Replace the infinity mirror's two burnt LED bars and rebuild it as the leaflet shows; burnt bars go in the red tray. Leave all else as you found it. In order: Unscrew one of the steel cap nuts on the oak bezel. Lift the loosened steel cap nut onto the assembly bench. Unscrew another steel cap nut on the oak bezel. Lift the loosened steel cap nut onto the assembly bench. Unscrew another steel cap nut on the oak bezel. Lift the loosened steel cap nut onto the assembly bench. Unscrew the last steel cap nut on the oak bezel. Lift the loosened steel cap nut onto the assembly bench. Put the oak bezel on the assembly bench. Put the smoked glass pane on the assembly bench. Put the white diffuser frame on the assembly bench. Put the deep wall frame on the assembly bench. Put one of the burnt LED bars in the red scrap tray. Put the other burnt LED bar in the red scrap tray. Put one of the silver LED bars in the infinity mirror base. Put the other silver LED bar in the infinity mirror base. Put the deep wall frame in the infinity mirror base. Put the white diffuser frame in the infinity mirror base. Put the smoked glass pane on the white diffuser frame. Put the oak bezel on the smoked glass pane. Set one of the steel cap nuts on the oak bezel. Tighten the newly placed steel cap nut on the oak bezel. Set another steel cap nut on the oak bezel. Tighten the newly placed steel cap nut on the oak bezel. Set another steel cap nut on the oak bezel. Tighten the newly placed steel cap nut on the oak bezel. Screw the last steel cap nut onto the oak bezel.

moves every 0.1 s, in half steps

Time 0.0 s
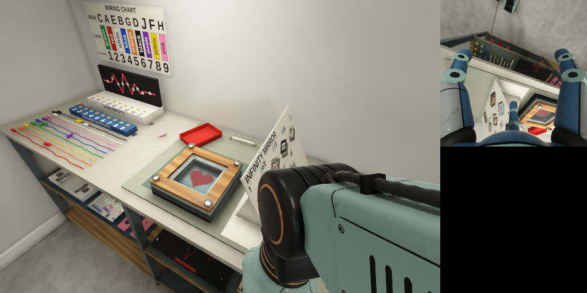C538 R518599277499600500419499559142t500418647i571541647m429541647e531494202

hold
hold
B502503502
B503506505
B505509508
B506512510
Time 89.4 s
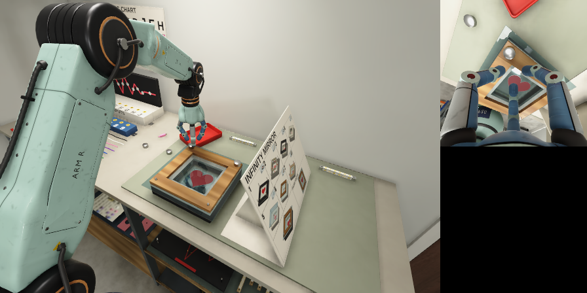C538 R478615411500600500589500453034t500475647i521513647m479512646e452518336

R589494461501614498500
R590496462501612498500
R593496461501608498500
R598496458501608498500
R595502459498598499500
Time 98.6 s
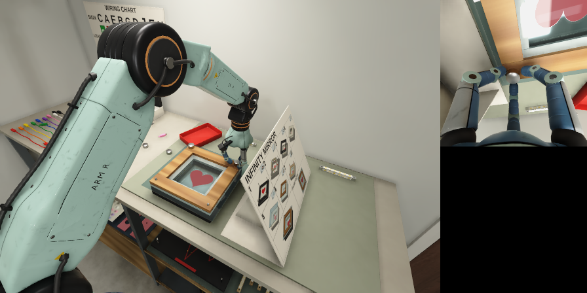C538 R518626394500600500478500597030t500476647i520512646m481512647e470523334

R500500500500612500500
R500500500501612498500
R500500500501610498500
R500500500502612499500
R500500500502612499500
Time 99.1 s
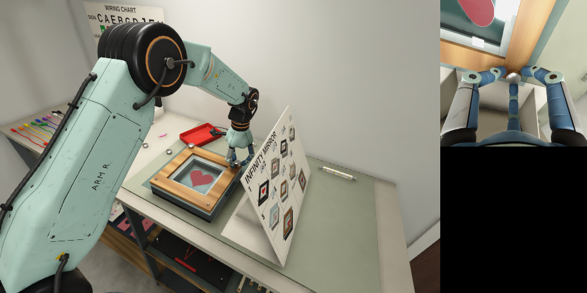C538 R518626394500600500574500567031t500476647i520512646m480512647e470523334

R500500500501612498500
R500500500500612500500
R500500500500612500500
R500500500501610498500
R500500500501612498500
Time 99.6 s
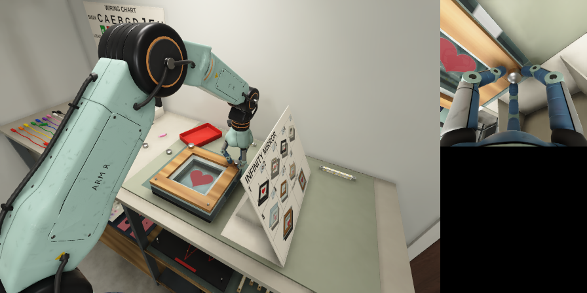C538 R518626394500600500595500469031t500476647i520512646m480512647e470523334

R500500500501612498500
R500500500501612498500
R500500500501612498500
R500500500501610498500
R500500500501612498500
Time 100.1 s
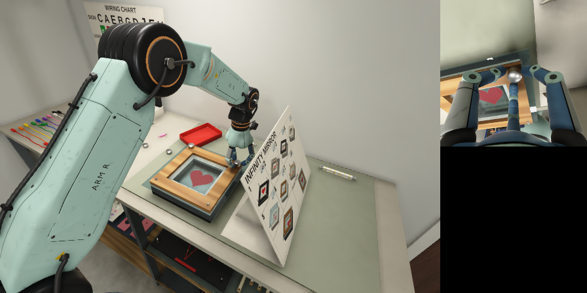C538 R518626394500600500520500402031t500476647i520512646m480512647e470523334

R500500500501612498500
R500500500501612498500
R500500500500586500500
R500500500500542500500
hold
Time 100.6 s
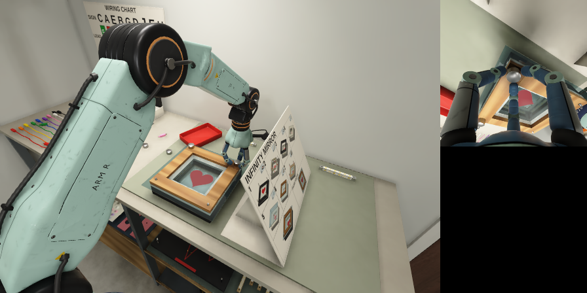C538 R518626394500600500451500413031t500476647i520512646m480512647e470523334

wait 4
R500502500
hold
hold
hold
Rt500506500i496498500m504497500
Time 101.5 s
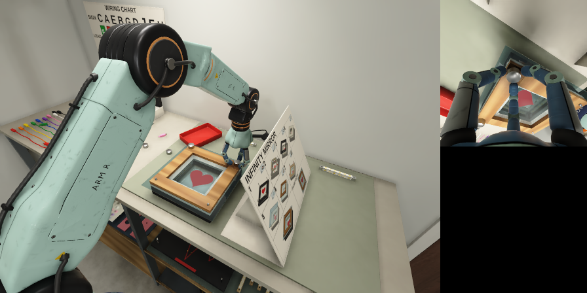C538 R518626394500600499451500413030t500477647i520512646m480512647e470523334

R500500500500498500500
R500500500500496500500t500506500i496498500m504497500
R498500499500488500500t500500499i500499500m505498500
R498500499500450500500t500503499i499499500m501500500
R500500500499410502500t500509496i492495496m508496496
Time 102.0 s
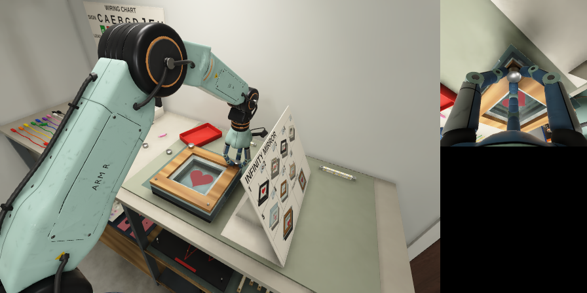C538 R517626394500600500476500403023t500480647i518511647m484509647e470523334

R500500500499392502500t500515494i484491492m514492492
R500500500499388502500t500517492i480487488m518490489
R500498500499388502500m518490489
R500498500499388502500i482486489
R500498500501388502500
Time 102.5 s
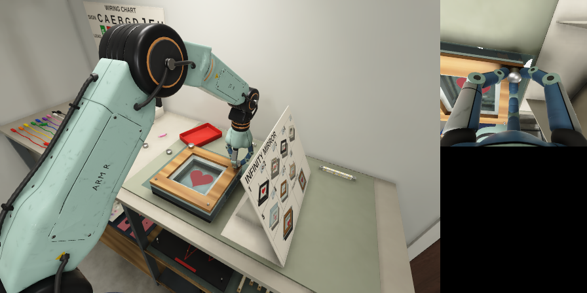C538 R518626394500600499572500431020t500483646i516512646m485508646e470523334

R499498502501388502500
R499498502500388500500
R499498502500388500500
R498498501499386502500
R498498501499388502500i483485489m519490489
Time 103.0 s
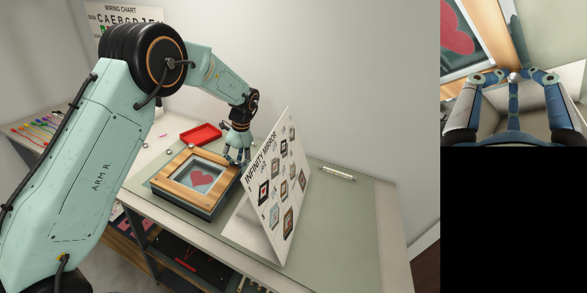C538 R518626393500600500596500529020t500483646i516511646m485508646e470523334

R498498501499388502500
R497498503499388502500
R497498503499388502500
R498498501499388502500i484485490m520491489
R496498501500388500500
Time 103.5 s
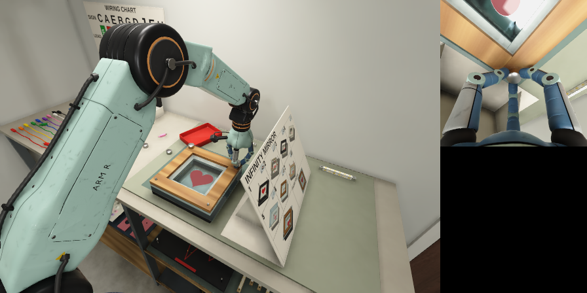C538 R518626394500600500522500598020t500483647i515511646m484508646e471523334

R496498501500388500500
R496498501498390501500
R496498501498388501500i485486490m521492488
R496498501499388502500
R496498501499388502500
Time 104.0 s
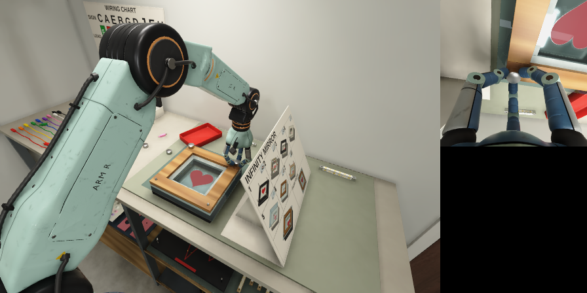C538 R518626394500600500427500568020t500482647i516509646m485508646e471523334

R496498499499388502500
R496498499499386502500
R496498499499388502500
R496498499500390500500
R496498499500390500500
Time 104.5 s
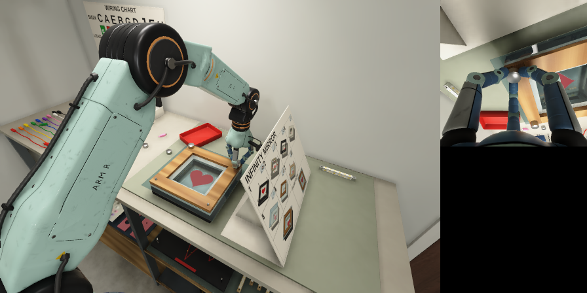C538 R518626394500600500405500470020t500482647i517508646m486508646e470523334

R496498499498396501500
R499498498498434501500i482489489m518492489
R499498498500476500500
hold
hold
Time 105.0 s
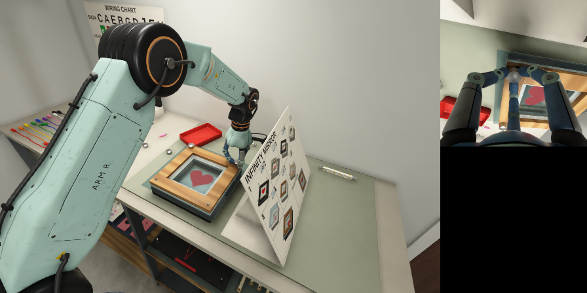C538 R518626394500600500424500434020t500482647i517508646m486509646e470523334

R499498498500504500500t500512495i485492492m513493493
R499498498500514500500t500504498i495497498m505498498
R499498498500552500500t500499500i501500500m499501500
R499498498500592500500t500497500i503502500m497502500
R501500498500610500500t500497500i503502500m497502500
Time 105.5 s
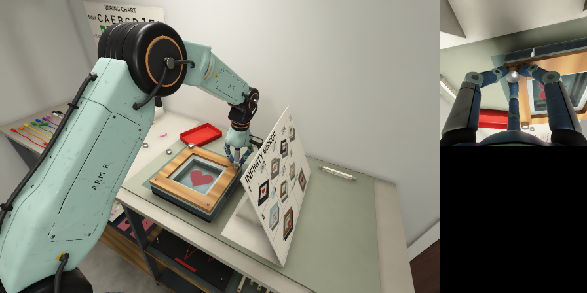C538 R517626394500600500403500477026t500478648i519509646m484510646e470523334

R500500500501614498500i502502500
R500500500501612498500
R500500500500612500500i499500500m499500500
R500500500500612500500t500500499i499501500m498500500
R500500500501612498500
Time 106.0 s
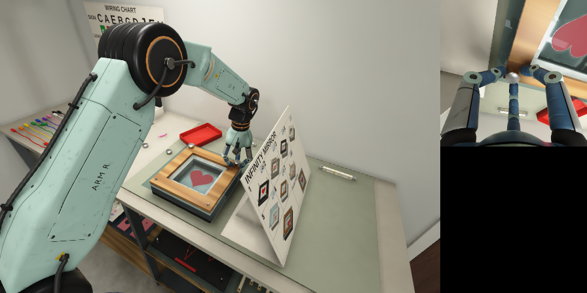C538 R518626394500600500432500573029t500477647i520511647m481511646e470523334

R500500500501610498500
R500500500500612500500m499501500
R500500500500612500500
R500500500501612498500
R500500500501612498500
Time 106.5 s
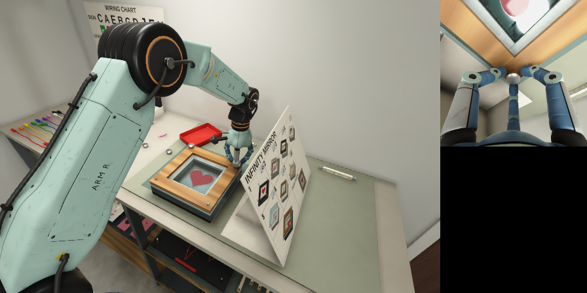C538 R517626394500600500530500595030t500477646i520511647m480512646e470523334

R500500500501612498500
R500500500501612498500
R500500500501612498500
R500500500502614499500
R500500500502612499500
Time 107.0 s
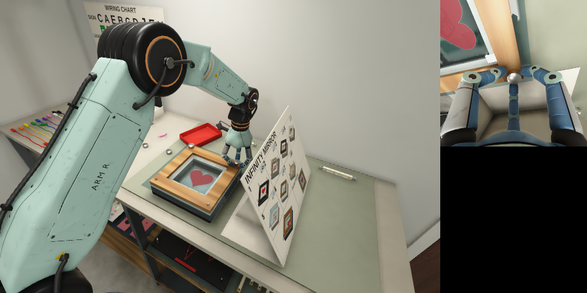C538 R517626394500600500598500520030t500477646i520511647m480512646e470523334

R500500500500612500500
R500500500500610500500
R500500500501612498500
R500500500501612498500
R500500500501612498500
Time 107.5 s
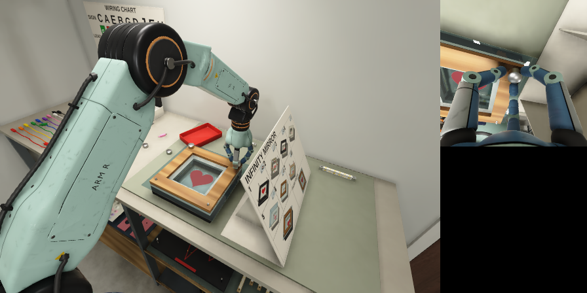C538 R517626394500600500567500425030t500477646i520511647m480512646e470523334

R500500500501612498500
R500500500501612498500
R500500500501612498500
R500500500501612498500
R500500500501602498500
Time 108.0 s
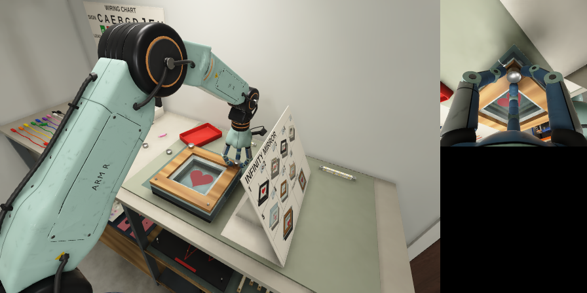C538 R518626394500600500469500405030t500477646i520511647m480512646e470523334

R500500500500566500500
R500500500500524500500
hold
hold
R500500500500498500500t500505500i496498500m503498500
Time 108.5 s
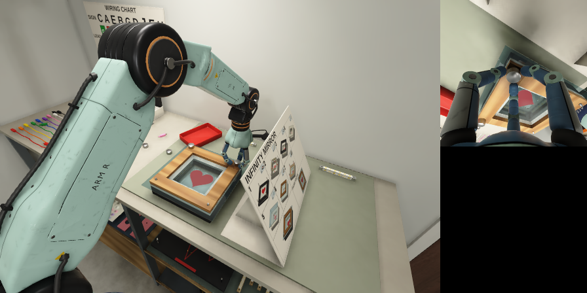C538 R518626394500600500451500413030t500477646i520511647m480512646e470523334

R500500500500496500500
R500500500500496500500t500505500i496498500m503498500
R498500499500488500500t500499500i499500500m504498501
R498500499500450500500
R500500500499410502500i500500499m504497500
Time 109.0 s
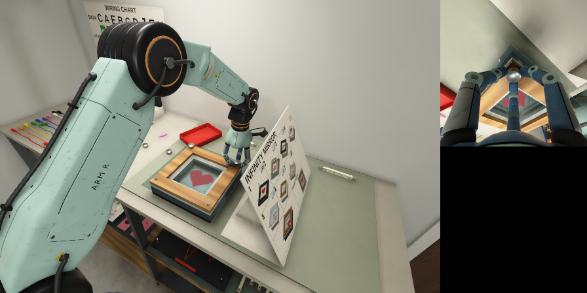C538 R517626394500600500476500403024t500479647i518511647m485509647e470523334

R499500502499392502500m506497499
R499500502499388502500t500505498i494495497m506497497
R500500500499386502500t500510496i487491494m513494493
R502500501500388500500t500515493i480487489m519490488
R501498502500388500500i479486488m520490487
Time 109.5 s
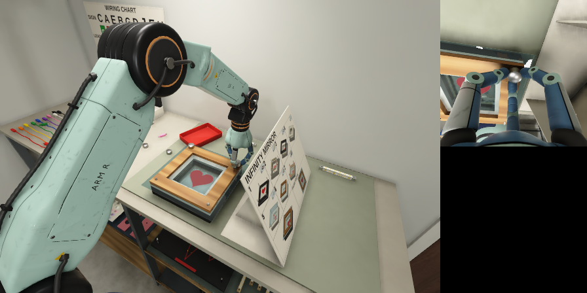C538 R517626393500600500572499431020t500483645i516512646m485505647e470523334

R501498502499388502500i481486489m521492488
R501498502499390502500i482485489
R499498504499388502500m522494488
R499498504499386502500i483484489
R499498504501388502500
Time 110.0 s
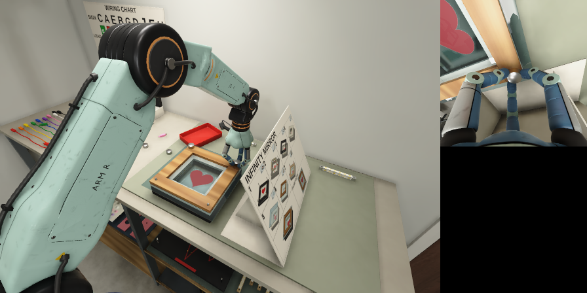C538 R518626393500600499596500529019t500483645i515513646m484505647e470523334

R497496503501390502500
R497496503499388502500
R497498503499386502500m523495488
R495498503500388500500
R495498503500390500500
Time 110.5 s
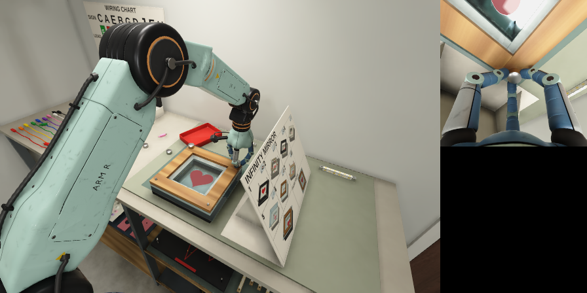C538 R518626393500600500523500597019t500483645i515512646m484505647e471523334

R493496502499388502500i484483489m523496488
R493496502499388502500
R494498500499388502500
R494498500498386501500
R494498498498388501500
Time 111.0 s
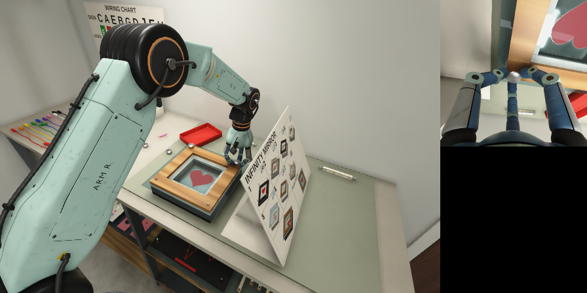C538 R518626394500600500426500568020t500482646i516511646m485505647e471523334

R494498498499390502500
R494498498499388502500
R495498496499388502500
R495498496499386502500
R497498495499388502500i483486489m522497488
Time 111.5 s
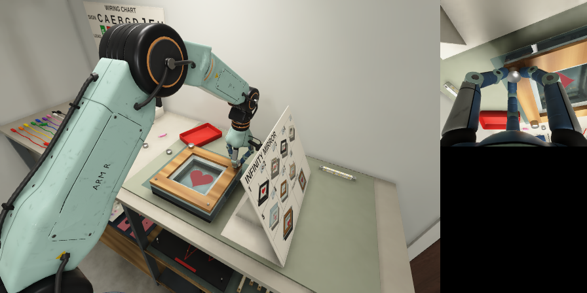C538 R518626394500600500405500469019t500481646i517510647m486505646e470523334

R499498496499396502500
R499498496500436500500
R499498496500476500500
hold
Ri480487488m520496489
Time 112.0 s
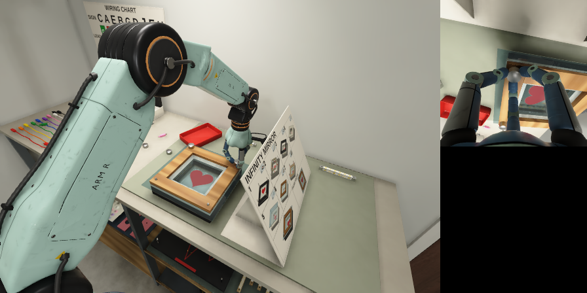C538 R517626394500600500425500434019t500481646i518509647m487507646e470523334

Rt499511496i485490492m515495493
R501498496500504500500t500504499i495497498m505499498
R501498496500514500500t500499500i501501500m499500500
R501498498500552500500t500497500i503502500m498502500
R501500498500592500500
